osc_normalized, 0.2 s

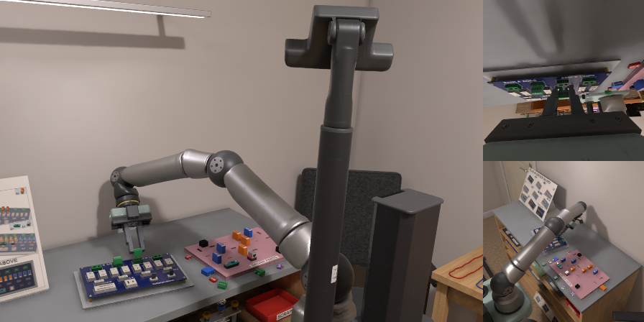R 547 213 58, -69 15 -71, -21 -98 0, 21. Base. Camera -529 723 625, 75 -61 -25, -62 -78 4

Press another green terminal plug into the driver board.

[0.000, 0.000, 0.000, 0.000, 0.000, 0.000, 1.00, 0.000, 0.000, 0.000]
